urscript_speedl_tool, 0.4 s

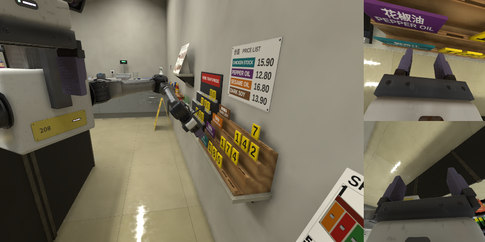R -175 33 203, 0 100 0, -38 0 -93, 94. L 103 350 861, 66 74 11, 17 0 -99, 50. Base. Camera 454, 1 31 95, 100 -2 0

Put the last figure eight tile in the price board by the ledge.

speedl(in_tool([0.000, 0.000, 0.000, 0.00, 0.00, 0.00]), a=5) # right
rq_move(0) # right
speedl(in_tool([0.001, 0.226, 0.004, 0.02, 0.00, -0.02]), a=5) # left
rq_move(119) # left
set_base([0.000, 0.000, 0.000])
